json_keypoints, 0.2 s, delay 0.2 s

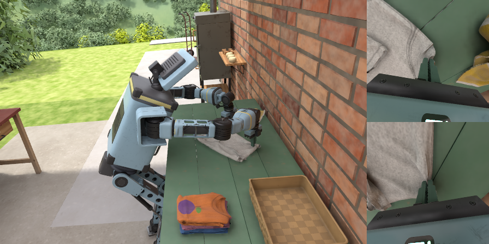R 659 -149 805, 5 1 -100, 90 44 5, 3. L 607 116 820, 5 3 -100, 89 45 6, 3. Base. Camera -7 -1469 1717, 16 88 -45, 97 -22 -9
{"right": {"points": [652.2, -150.6, 925.1, 648.1, -154.0, 804.6, 669.0, -143.8, 805.9]}, "left": {"points": [600.4, 111.6, 939.6, 616.9, 121.0, 820.5, 596.3, 110.5, 819.1]}, "base": [0.0, 0.0, 0.000]}

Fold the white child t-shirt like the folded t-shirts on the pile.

{"right": {"points": [635.8, -159.8, 941.8, 642.3, -157.6, 821.6, 660.1, -148.9, 824.4]}, "left": {"points": [563.1, 92.5, 974.5, 589.6, 107.0, 857.6, 567.1, 95.6, 853.9]}, "base": [-0.1, 0.0, 0.000]}
